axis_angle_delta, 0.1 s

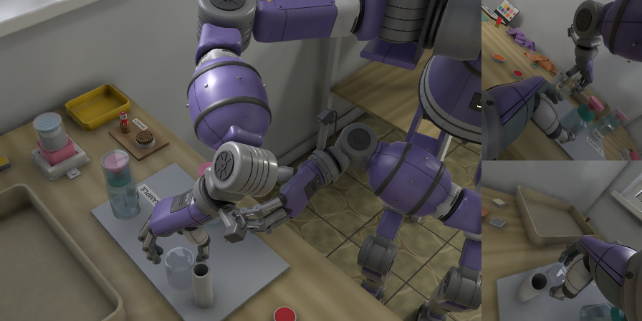R 569 -375 74, 0 0 -100, 34 -94 0, 55, tips 15 12 125, 24 82 125, 6 82 126, -10 40 66. L 413 -335 80, 32 -90 -31, -94 -34 0, 69, tips 15 -5 124, 21 -88 126, 4 -89 125, -13 -89 121. Base. Camera 959 -62 769, -63 -32 -70, -45 89 0

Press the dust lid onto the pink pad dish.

right position: 0.0 0.0 -0.9; rotation: -0.18 -0.77 0.62 0.1; gripper: 4.6; thumb: 0.0 0.5 0.0; index: 0.0 -0.5 0.0; middle: 0.0 -0.5 0.0; ring: 0.0 0.0 0.1
left position: 0.0 0.0 0.0; gripper: 6.9; thumb: 0.0 -0.1 0.0; index: 0.0 -0.1 0.0; middle: 0.0 0.0 0.0; ring: 0.0 0.0 0.0
base: 0.0 0.0 0.0
